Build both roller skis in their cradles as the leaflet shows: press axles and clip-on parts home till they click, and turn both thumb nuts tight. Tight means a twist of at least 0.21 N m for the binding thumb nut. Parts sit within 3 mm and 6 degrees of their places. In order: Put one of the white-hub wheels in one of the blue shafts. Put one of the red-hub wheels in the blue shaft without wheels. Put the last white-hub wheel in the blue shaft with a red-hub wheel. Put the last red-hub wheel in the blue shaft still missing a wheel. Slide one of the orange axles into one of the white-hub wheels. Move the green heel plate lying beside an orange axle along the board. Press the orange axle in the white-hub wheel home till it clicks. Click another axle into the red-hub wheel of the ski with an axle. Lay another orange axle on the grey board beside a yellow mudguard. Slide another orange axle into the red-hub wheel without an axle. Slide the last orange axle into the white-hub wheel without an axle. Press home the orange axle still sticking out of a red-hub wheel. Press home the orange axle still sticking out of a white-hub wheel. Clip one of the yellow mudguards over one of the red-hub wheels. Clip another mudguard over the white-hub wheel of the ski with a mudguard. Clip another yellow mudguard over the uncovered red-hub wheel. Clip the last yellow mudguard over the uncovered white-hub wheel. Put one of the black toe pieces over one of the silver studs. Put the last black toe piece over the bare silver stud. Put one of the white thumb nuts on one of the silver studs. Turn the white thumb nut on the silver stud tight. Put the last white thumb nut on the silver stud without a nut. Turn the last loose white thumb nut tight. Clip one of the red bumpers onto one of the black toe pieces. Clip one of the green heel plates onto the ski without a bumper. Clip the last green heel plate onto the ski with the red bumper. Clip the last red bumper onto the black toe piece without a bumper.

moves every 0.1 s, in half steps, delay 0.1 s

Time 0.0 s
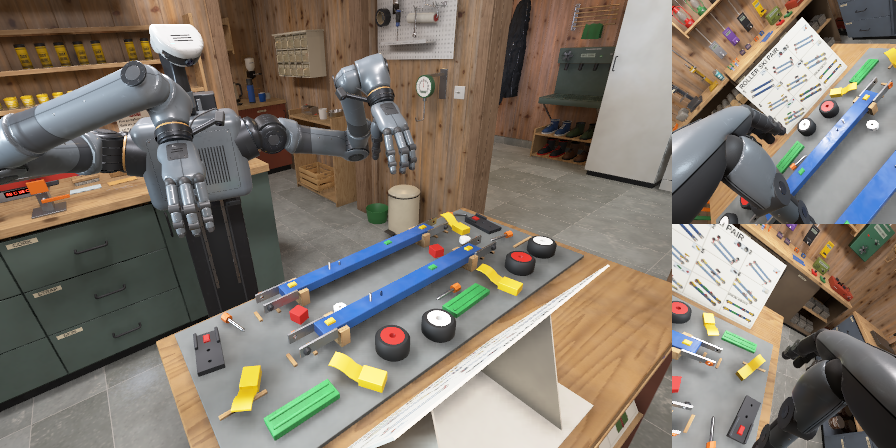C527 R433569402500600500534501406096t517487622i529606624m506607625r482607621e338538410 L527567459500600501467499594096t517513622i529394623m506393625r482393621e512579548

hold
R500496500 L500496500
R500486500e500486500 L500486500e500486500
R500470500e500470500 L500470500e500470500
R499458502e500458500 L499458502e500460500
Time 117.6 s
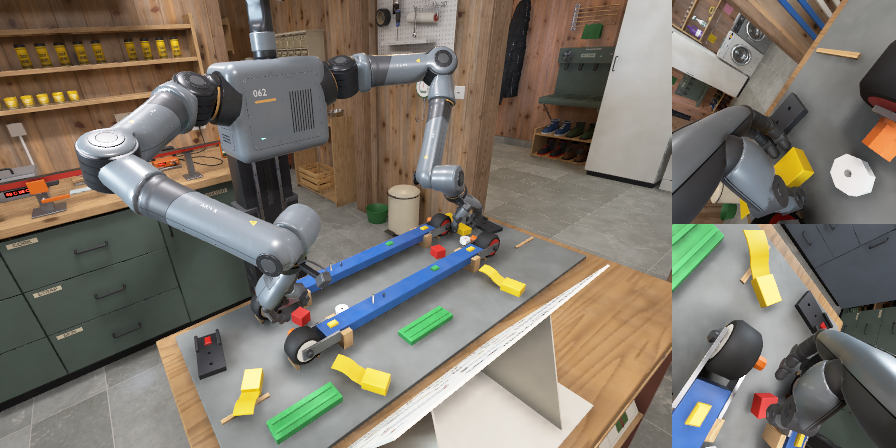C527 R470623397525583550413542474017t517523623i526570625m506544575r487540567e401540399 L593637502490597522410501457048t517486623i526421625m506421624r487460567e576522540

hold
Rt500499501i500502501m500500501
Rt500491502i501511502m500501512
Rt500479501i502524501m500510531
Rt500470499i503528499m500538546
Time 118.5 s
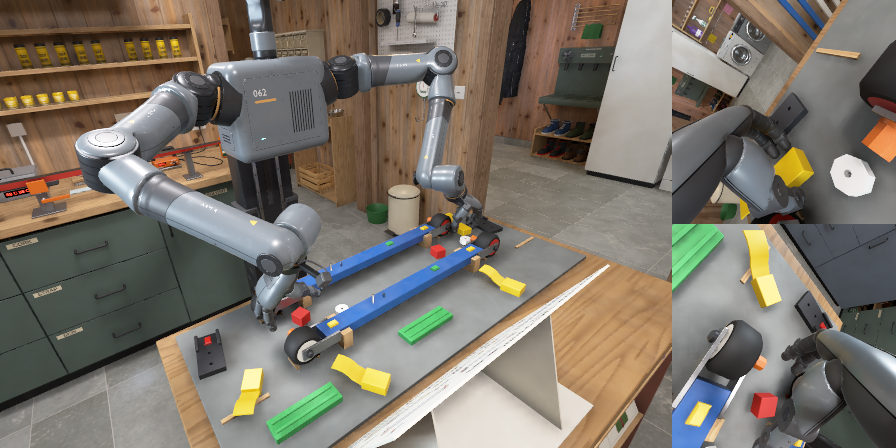C527 R470623397525583550413541474096t516488622i529605624m506598626r487540567e401540399 L593637502490597522410501457048t517486623i526421625m506421624r487460567e576522540

hold
R500490500t500505501i499491501m500493499 L500502500t500494500i499505500m500505500
R499482497497500501500t500510502m500489500 L501502498t500488500i499511500m500511500
R492478486492504502500t500510502i499492501m500488500 Lt500488500i499512500m500512500
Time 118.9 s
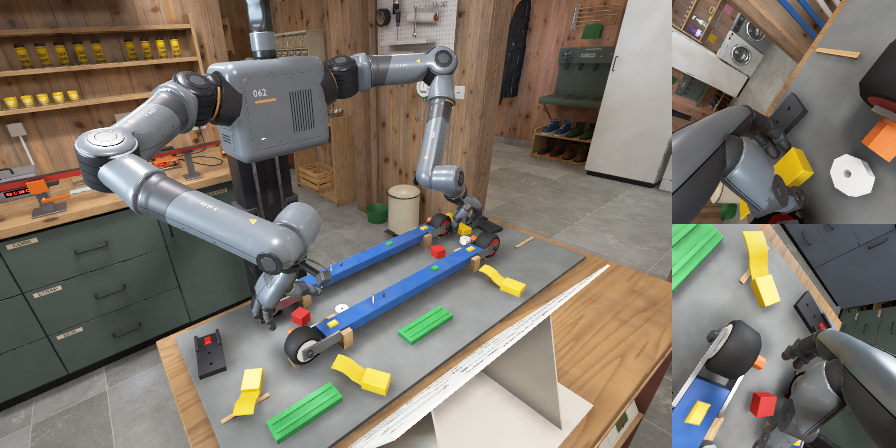C527 R470622397525583550413541474096t517490622i529601624m506602625r487540567e401540399 L593637502490597522410501457044t517484623i526423625m506423624r487460567e576522540

R481480469484510507500t500508501i499494500m500495500 Lt500489500i499511500m500512500
R466480438472520517500t500505500m500497500 Lt500501500i500501500m500499500
R453484415460526526500t500502500i500498500 Lt501487496i500506498m500505497r500500498
R447496402455530532500t500514501i500493501m500492500r500500498 L500494500t503471491i499512496m500511495r500500497
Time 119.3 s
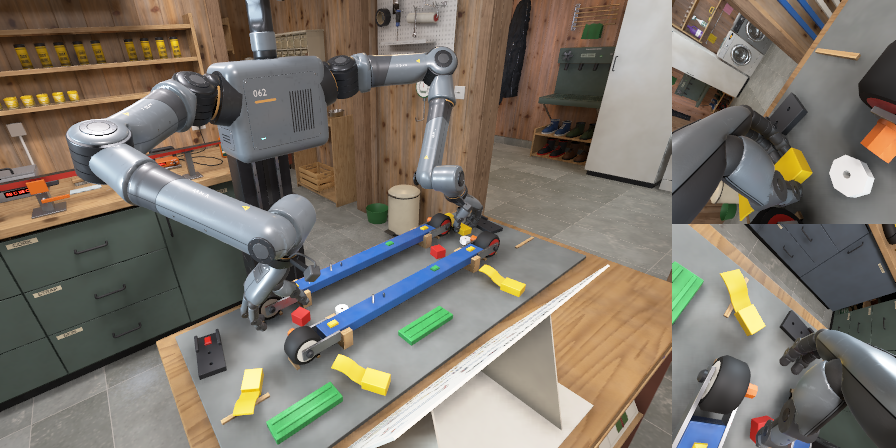C527 R464618387521592533407529478077t517500624i528593625m506594625r487540567e399536399 L593637502490597522410501457031t517479624i526431625m506431625r487460567e576522540

R449506403456530535500t500503500i500498500m500498500r500499500 L500482500t504462485i499518494m500517493e499484502
R460520423466524529500t500499500i500501500m500501500r500500501 L500464500t504464486r500500497
R473532446475516520500t500494499i500503500r500500501 L499450497t505464486i498520494m500519493r500500497
R485544473i500502500 L497446494500506500500
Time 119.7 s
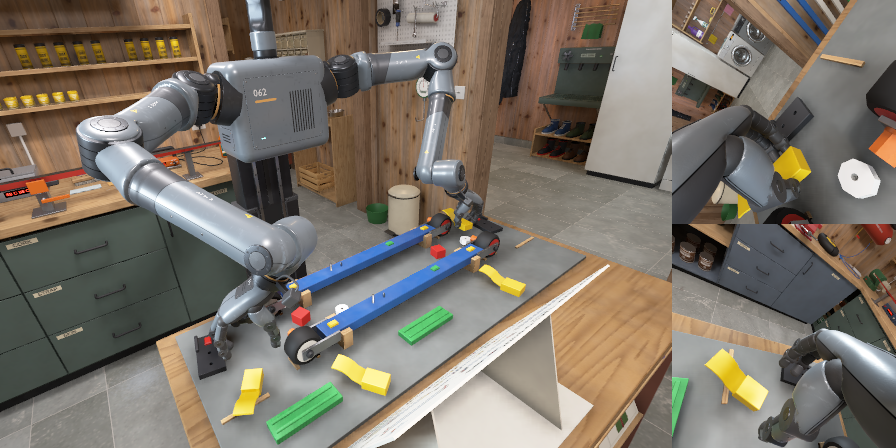C527 R454621368503600505400503492072t517503624i528592625m506592625r487540567e404535398 L594632502490597522410501457027t516475623i526431625m506431624r487460563e576519541

R495548493495502504500 L496448486500514500500r500500497
R500538500 L492456466500530500500
R500526500 L487466445500548500500
L482474426500562500500t505463485r500499497e501492487
